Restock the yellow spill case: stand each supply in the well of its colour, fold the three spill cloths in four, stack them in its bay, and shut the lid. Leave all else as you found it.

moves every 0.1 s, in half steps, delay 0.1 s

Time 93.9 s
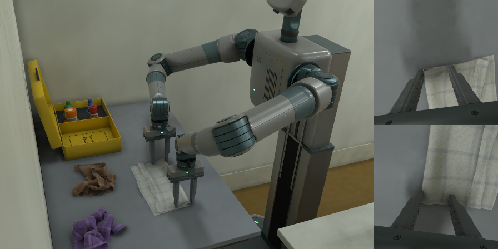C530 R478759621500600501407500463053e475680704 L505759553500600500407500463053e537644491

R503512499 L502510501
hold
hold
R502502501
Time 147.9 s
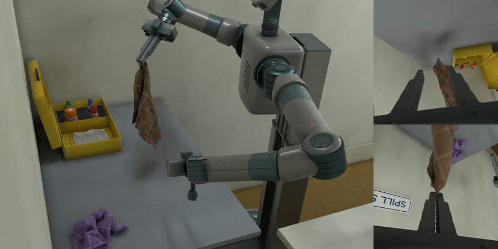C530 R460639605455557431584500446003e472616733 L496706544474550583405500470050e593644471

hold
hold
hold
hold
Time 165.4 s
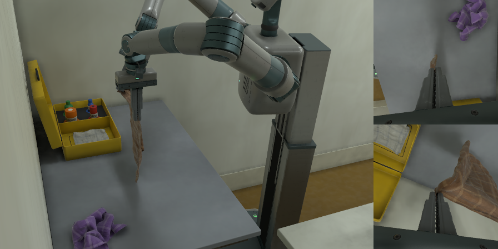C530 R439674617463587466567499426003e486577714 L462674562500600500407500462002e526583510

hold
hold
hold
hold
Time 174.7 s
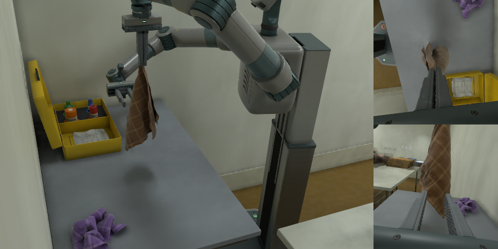C530 R446700641537503407407500463036e481662753 L464638597500600500407500462002e520569532

hold
R504498496
hold
hold
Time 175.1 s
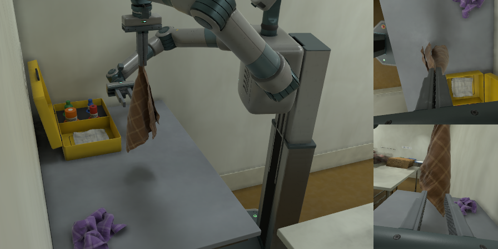C530 R446700640537503407407500463036e481662753 L464638597500600500407500462002e520569532

hold
hold
R502498498
hold
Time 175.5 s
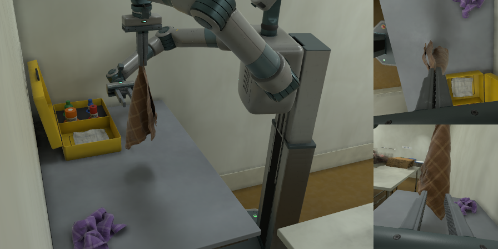C530 R446700640537504407407500463036e481662753 L464638597500600500407500462002e520569532

hold
hold
hold
hold
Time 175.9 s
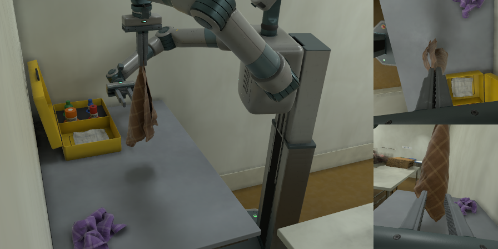C530 R446700640537504407407500463036e481662753 L464638597500600500407500462002e520569532

hold
hold
hold
L502498498500490500500
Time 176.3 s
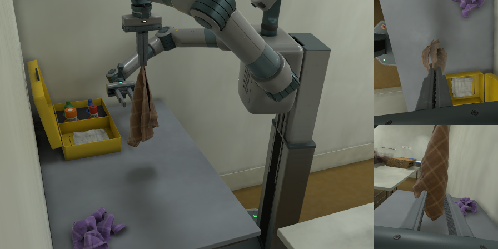C530 R446700640537504407407500463036e481662753 L464638597500600500407500462002e520569532

L502498498500480500500
L502498498500468500500
L504498498500460500500
L504498498500454500500
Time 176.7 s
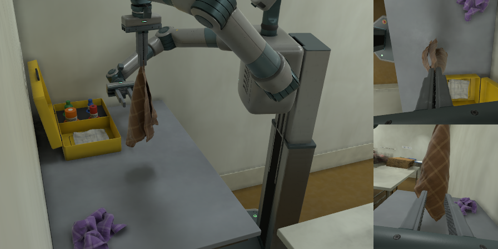C530 R446700640537504407407500463036e481662753 L464638597500600500412500452002e521568533

L504498500500454500500
L504498500500452500500e509486517
L502498500500454500500
L502498498500452502500
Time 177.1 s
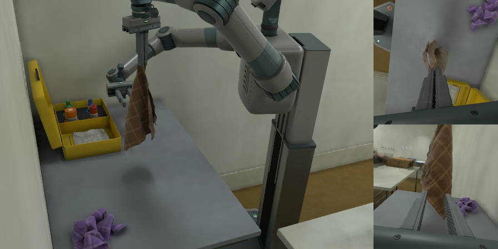C530 R446700640537504407407500463036e481662753 L464638597500600500428500430002e522566535

L502498498500454502500
L504498498500454502500
L504498498502454500500e509484517
L504498498500452500500
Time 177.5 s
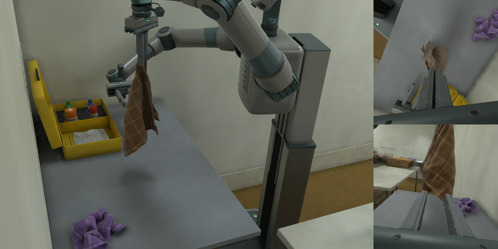C530 R446700640537504407407500463036e481663753 L464638597500600500449500414002e525563537

L502498498500452500500e501494510
L502498498500452500500e492506501
L502498498500454500500
L502498496500454500500
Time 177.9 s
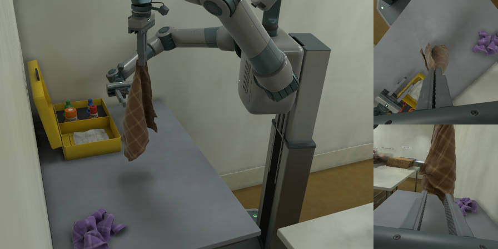C530 R446700640537503407407500463036e481663753 L464638597500600500475500403002e526561539

L504500498500454500500e496502504
L504498500500452500500e492508497
L504498500500452500500
L502498498500452500500
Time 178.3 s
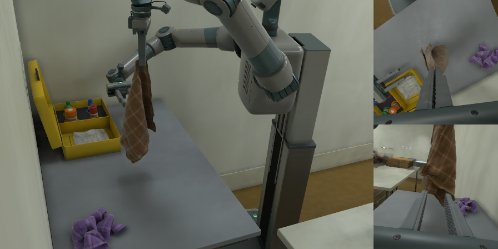C530 R446700640537504407407500463036e481663753 L464638597500600500501500400002e526561539

L502500498500454500500e496500502
L502498498500454502500e492506497
L504498498500454502500
L504498498500454500500
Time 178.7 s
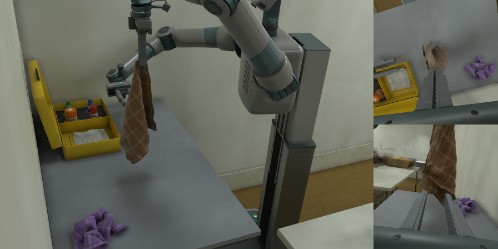C530 R446700640537504407407500463036e481662753 L464638597500600500528500404002e526561539

L504498498500454500500e496502504
L502498498500452500500e490508499
L502498498500452500500
L502498498500452500500e490508497
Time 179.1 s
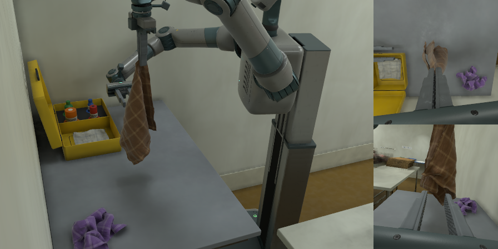C530 R446700640537504407407500463036e481663753 L464638597500600499553500415002e526561539

L502498498500454500500e488510495
L504498498500454500500
L504500498500454500500
L504500498500452500500e496502504
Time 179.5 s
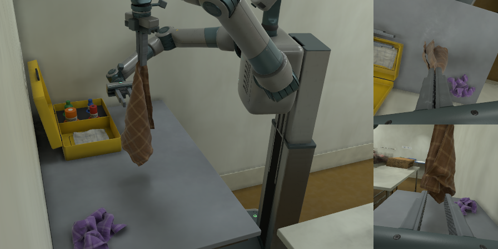C530 R446700640537504407407500463036e481663753 L464638597500600500573500432002e526561538

L504498498500452500500e492508497
L502498498500454500500
L502498498500456500500
L502498498500462500500e498498506
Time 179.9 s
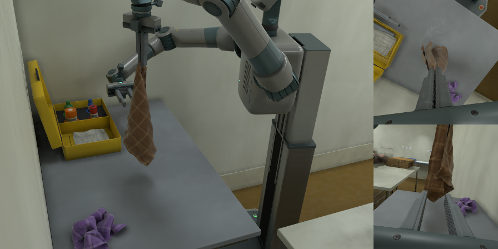C530 R446700640537504407407500463036e481663753 L464638597500600500589499454002e526561538

L504498500500470500500
L504498500500482500500e492506497
hold
hold
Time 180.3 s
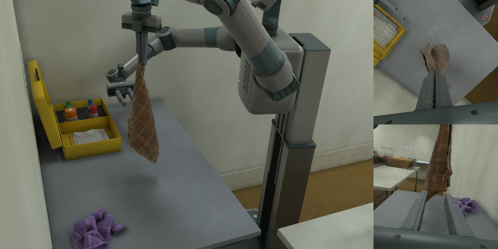C530 R446700640537504407407500463036e481662753 L464638597500600500595499469002e526561539

hold
hold
hold
hold
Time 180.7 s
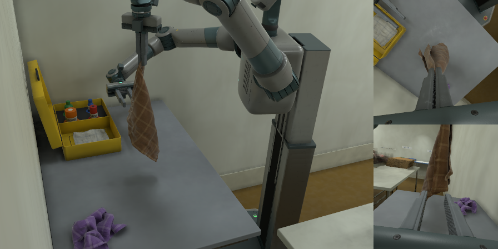C530 R446700640537504407407500463036e481663753 L464638597501600500595499469002e526561539

hold
L502498496
L504498494
hold
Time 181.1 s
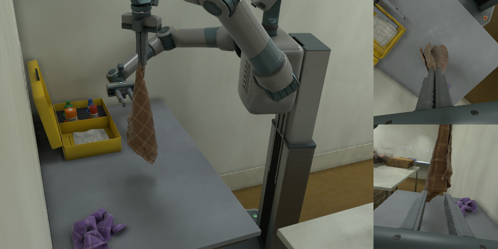C530 R446700640537504407407500463036e481663753 L464638597501600500595499469002e526561539

hold
hold
hold
hold
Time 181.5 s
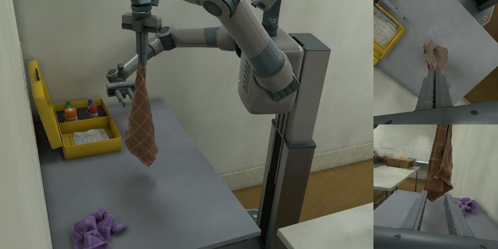C530 R446700640537504407407500463036e481663753 L464638596501600500595499469002e526561538

hold
hold
hold
hold
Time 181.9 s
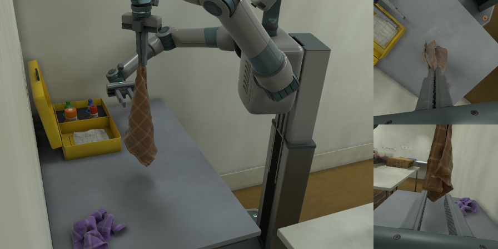C530 R446700640537504407407500463036e481663753 L464638596501600500595499469002e526561538

hold
hold
hold
hold
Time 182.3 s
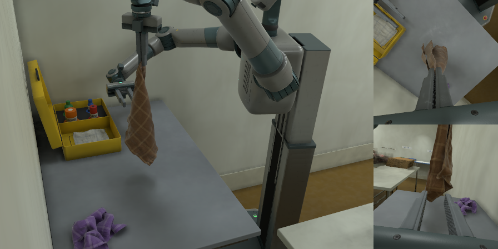C530 R446700640537504407407500463036e481663753 L464638596501600500595499469002e526561538

hold
hold
hold
hold
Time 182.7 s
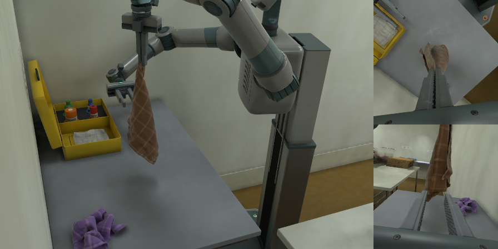C530 R446700640537504407407500463036e481663753 L464638596501600500595499469002e526561538

hold
hold
hold
hold
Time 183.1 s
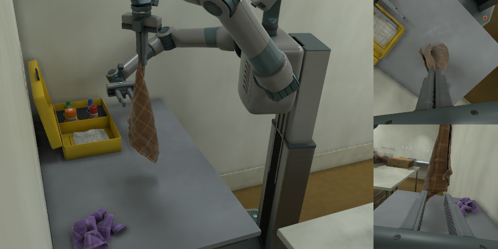C530 R446700640537504407407500463036e481663753 L464638596501600500595499469002e526561538

hold
hold
hold
hold
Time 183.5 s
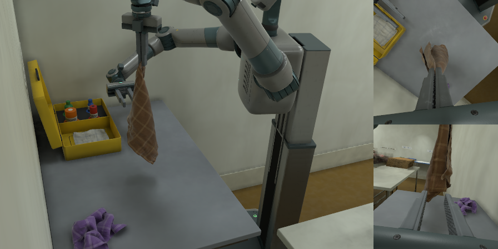C530 R446700640537504407407500463036e481663753 L464638596501600500595499469002e526561538

hold
hold
hold
hold
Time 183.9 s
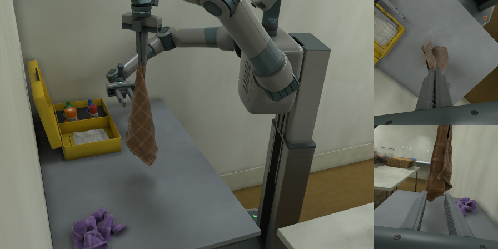C530 R446700640537504407407500463036e481663753 L464638596501600500595499469002e526561538

hold
hold
hold
hold
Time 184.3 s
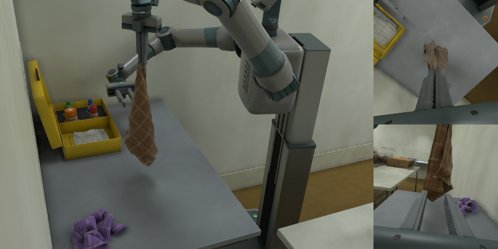C530 R446700640537504407407500463036e481663753 L464638596501600500595499469002e526561538

hold
hold
hold
hold
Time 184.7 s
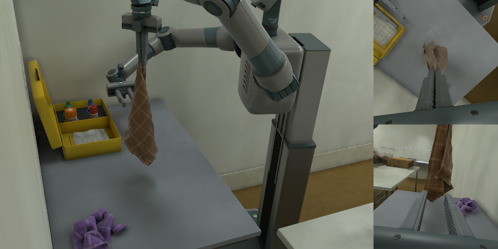C530 R446700640537504407407500463036e481663753 L464638596501600500595499469002e526561538

hold
hold
hold
hold
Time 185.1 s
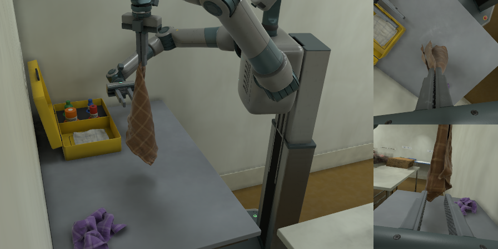C530 R446700640537504407407500463036e481663753 L464638596501600500595499469002e526561538

hold
hold
hold
hold
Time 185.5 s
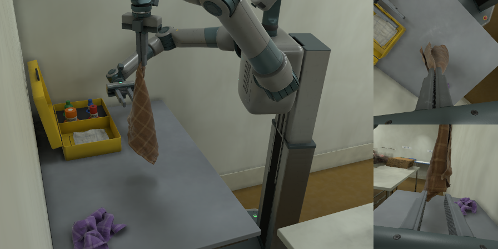C530 R446700640537504407407500463036e481663753 L464638596501600500595499469002e526561538

hold
hold
hold
hold
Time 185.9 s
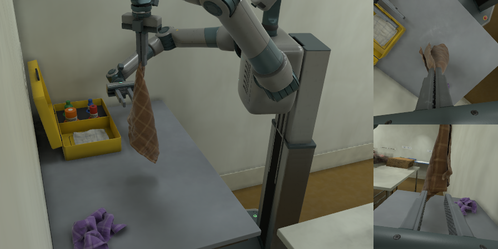C530 R446700640537504407407500463036e481663753 L464638596501600500595499469002e526561538

R507494486500508500504
R510490473500516500500
R515486455500526502500
R516484447500532502500e520502530
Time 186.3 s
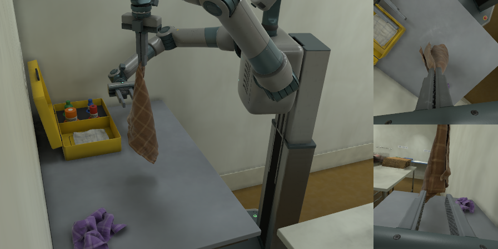C530 R447699638533503406405500467040e482663754 L464638596501600500595499469002e526561538

R518482441500536500500
R518482441500536500500
R518482441500538500500
R518482441500538500500
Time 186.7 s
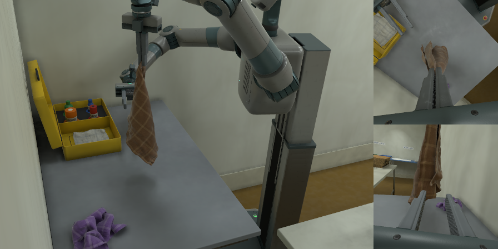C530 R449697628513503401401500487040e486663760 L464638596501600500595499469002e526561538

R516484443500536500500
R512486445500532500500
R508490442500522500500
R505494438
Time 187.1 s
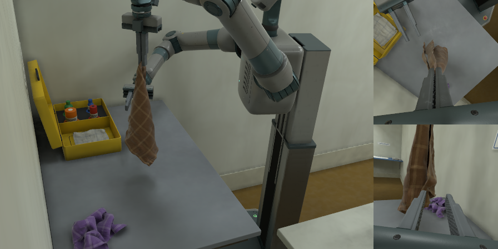C530 R451694619493503400400500507040e489670762 L464638596501600500595499469002e526561538

R501496434500506500500
R499500434
R498500446
R499500458
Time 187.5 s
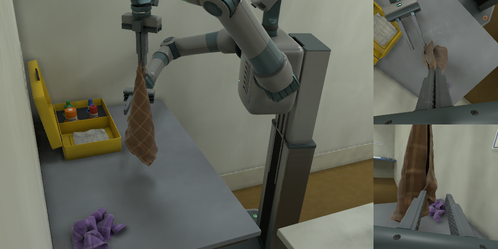C530 R451694608490503401401500510040e487676755 L464638596501600500595499469002e526561538

R500498476
hold
hold
hold
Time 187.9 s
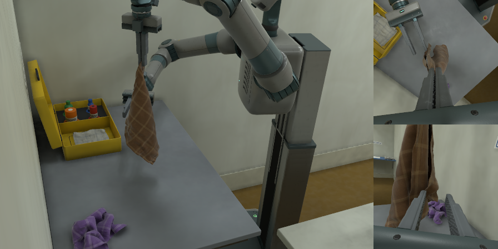C530 R451694604489503401401500511040e485678751 L464638596501600500595499469002e526561538

hold
hold
hold
R502498500
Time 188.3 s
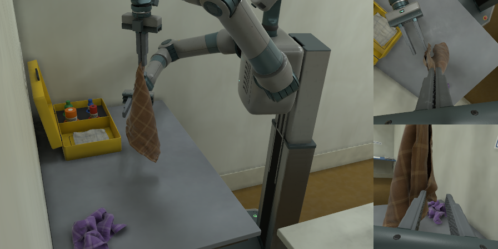C530 R451694604489503401401500511040e485678751 L464638596501600500595499469002e526561538

hold
hold
hold
hold
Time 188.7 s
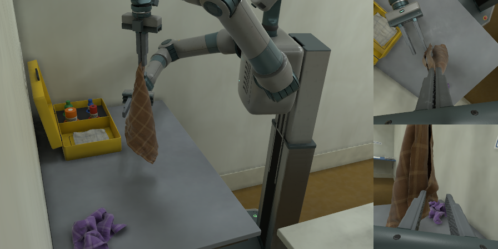C530 R450694604489503401401500511040e485678751 L464638596501600500595499469002e526561538

hold
hold
hold
hold
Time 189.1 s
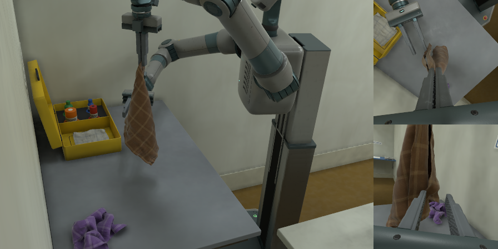C530 R450694604489503401401500511040e485678751 L464638596501600500595499469002e526561538

R503498510
R506498525
R509498537
R515498543
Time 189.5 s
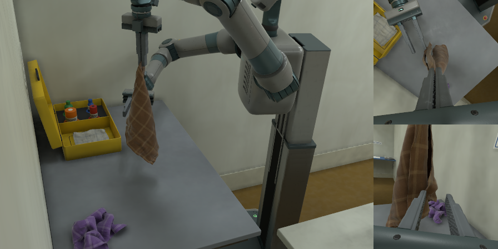C530 R451694606489503401401500511040e485678752 L464638596501600500595499469002e526561538

R520496534
R522496522
R520498507
hold
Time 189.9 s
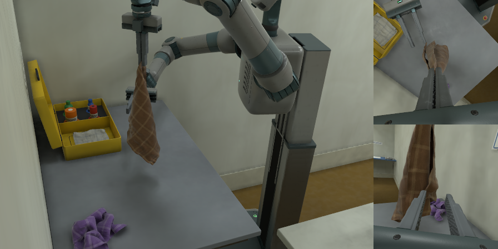C530 R453694612489503401401500511040e489677757 L464638596501600500595499469002e526561538

R506498498
hold
hold
hold
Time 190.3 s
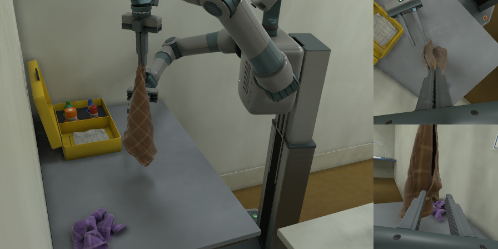C530 R454694612489503401401500511040e489677758 L464638596501600500595499469002e526561538

hold
hold
hold
hold
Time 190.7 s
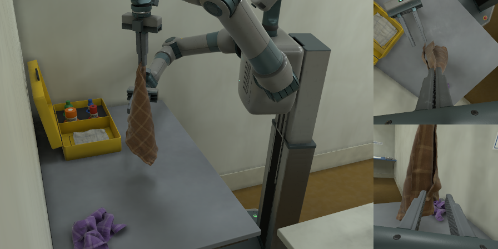C530 R454694612489503401401500511040e489677758 L464638596501600500595499469002e526561538

hold
hold
hold
hold
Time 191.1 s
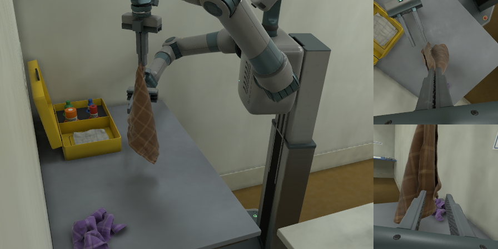C530 R454694612489503401401500511040e489677758 L464638596501600500595499469002e526561538

hold
hold
hold
hold
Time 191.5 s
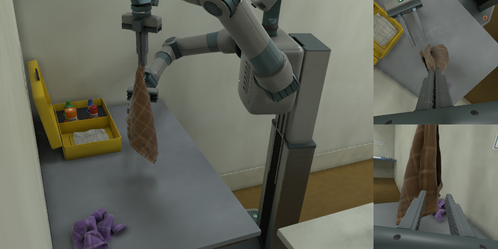C530 R454694612489503401401500511040e489677758 L464638596501600500595499469002e526561538

hold
hold
hold
hold
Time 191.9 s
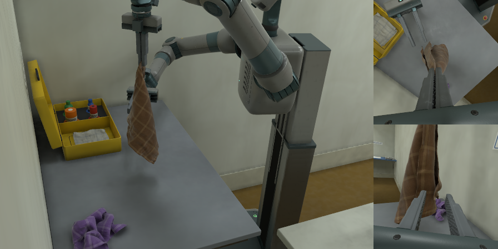C530 R454694612489503401401500511040e489677758 L464638596501600500595499469002e526561538

hold
hold
hold
hold
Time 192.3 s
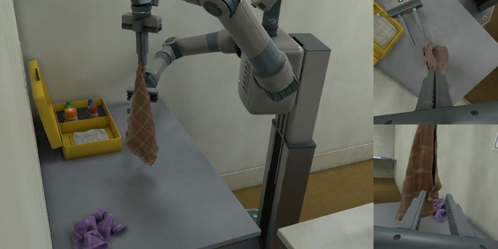C530 R454694612489503401401500511040e489677758 L464638596501600500595499469002e526561538

hold
hold
hold
hold
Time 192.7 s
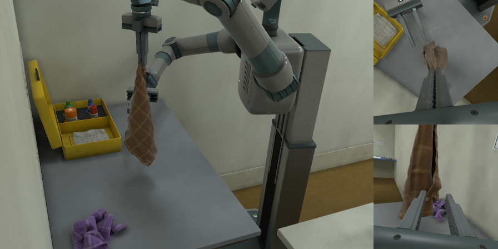C530 R454694612489503401401500511040e489677758 L464638596501600500595499469002e526561538

hold
hold
hold
hold
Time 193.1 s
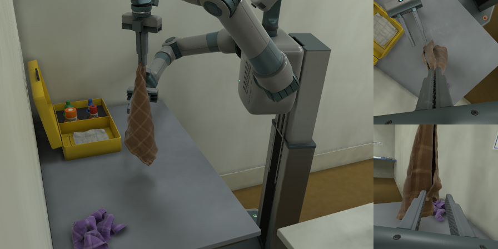C530 R454694612489503401401500511040e489677758 L464638596501600500595499469002e526561538

hold
hold
hold
hold
